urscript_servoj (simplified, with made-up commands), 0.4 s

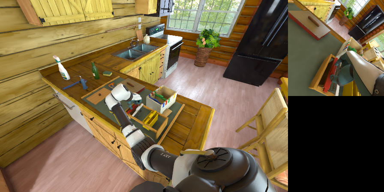R joints 34 -1 77 -36 -96 64, 550 -322 957, 0 0 -100, 31 -95 0, 19, tips 15 22 125, 15 69 125, 7 43 72, -10 40 64, -21 39 58. Torso joints 406. Base. Head -36 40. Camera 65 -53 1518, 61 -45 -65, -59 -81 0
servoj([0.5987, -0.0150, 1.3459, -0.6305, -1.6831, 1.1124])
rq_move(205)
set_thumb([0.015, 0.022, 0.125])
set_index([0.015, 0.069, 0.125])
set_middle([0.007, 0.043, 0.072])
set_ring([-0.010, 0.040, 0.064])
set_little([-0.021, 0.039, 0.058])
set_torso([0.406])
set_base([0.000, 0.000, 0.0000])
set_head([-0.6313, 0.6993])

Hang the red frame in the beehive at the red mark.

servoj([0.6064, -0.0143, 1.3542, -0.6306, -1.6965, 1.1024])
rq_move(244)
set_thumb([0.016, 0.036, 0.122])
set_index([0.016, 0.057, 0.122])
set_middle([0.007, 0.044, 0.067])
set_ring([-0.010, 0.040, 0.059])
set_little([-0.020, 0.040, 0.054])
set_head([-0.6296, 0.6993])
